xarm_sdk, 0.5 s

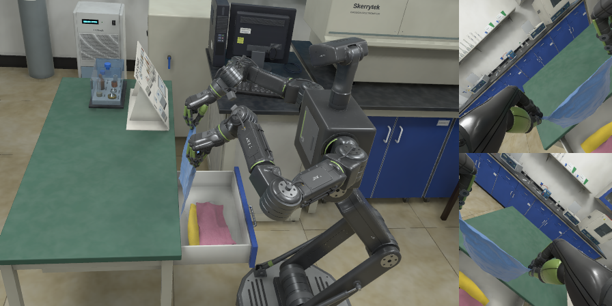R 489 -124 1068, 13 2 -99, 99 11 13, 0, tips 14 44 125, 21 51 126, 7 48 126, -10 43 56, -22 42 51. L 490 100 1065, 14 -2 -99, -98 13 -15, 0, tips 13 -43 124, 21 -50 126, 5 -47 125, -10 -43 56, -22 -42 51. Base. Camera 617 1334 1918, -15 -82 -55, -99 12 9
right.set_servo_cartesian([488.7, -124.4, 1067.7, 172.5, -0.5, 96.4])
right.set_gripper_position(0)
right.move_thumb(14.4, 43.6, 125.2)
right.move_index(21.4, 50.7, 125.8)
right.move_middle(6.6, 48.2, 125.8)
right.move_ring(-10.0, 42.9, 56.0)
right.move_little(-21.9, 41.8, 50.8)
left.set_servo_cartesian([490.3, 100.3, 1065.4, -171.7, -0.2, -97.7])
left.set_gripper_position(0)
left.move_thumb(12.8, -42.8, 124.4)
left.move_index(21.1, -50.0, 125.6)
left.move_middle(4.5, -47.3, 125.2)
left.move_ring(-9.7, -42.8, 55.9)
left.move_little(-21.8, -41.9, 51.0)
base.move(0.0, 0.0, 0.0)

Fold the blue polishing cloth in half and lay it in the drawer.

right.set_servo_cartesian([466.8, -126.0, 1078.1, 176.3, -0.5, 96.1])
right.set_gripper_position(3)
right.move_thumb(18.1, 70.1, 113.6)
right.move_index(19.5, 36.2, 119.3)
right.move_middle(4.5, 36.5, 119.4)
right.move_ring(-10.2, 42.4, 56.3)
right.move_little(-21.5, 41.8, 50.8)
left.set_servo_cartesian([468.1, 98.0, 1074.7, -175.5, 0.0, -97.1])
left.move_thumb(17.2, -66.8, 113.6)
left.move_index(19.6, -35.4, 119.3)
left.move_middle(5.2, -36.5, 118.7)
left.move_ring(-9.7, -43.0, 55.8)
left.move_little(-21.5, -41.9, 51.0)
base.move(0.2, 0.1, 0.0)
